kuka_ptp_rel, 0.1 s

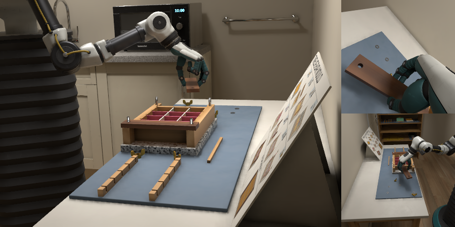R joints 14 19 98 8 -76 16, 510 -360 127, 0 -1 -100, 97 -25 0, 35, tips 15 22 124, 23 72 125, 6 72 125, -10 42 56, -22 42 51. Torso joints 454. Base. Camera 83 -1760 387, 23 94 -24, 97 -25 -4

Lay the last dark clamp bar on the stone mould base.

PTP_REL {A1 -1.11, A2 3.15, A3 0.62, A4 5.48, A5 1.33, A6 -2.88}
GRIP(20.0)
